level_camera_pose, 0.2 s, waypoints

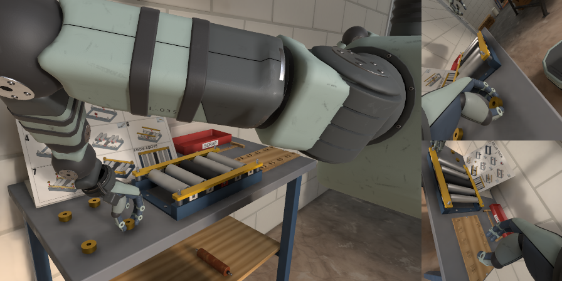R 282 184 926, 0 100 -1, -94 0 34, 31, tips 13 18 104, 20 61 105, 6 61 105, -8 34 55. L -170 357 541, 1 100 0, -51 0 -86, 18, tips 14 -25 103, 20 -55 105, 4 -57 105, -8 -34 52. Base. Camera 375, 1 29 96, 100 -2 0
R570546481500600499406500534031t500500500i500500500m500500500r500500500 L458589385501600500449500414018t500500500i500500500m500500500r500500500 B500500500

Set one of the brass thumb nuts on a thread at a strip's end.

L458583385501600500449500414003t502473488i498516495m500516493r500500499
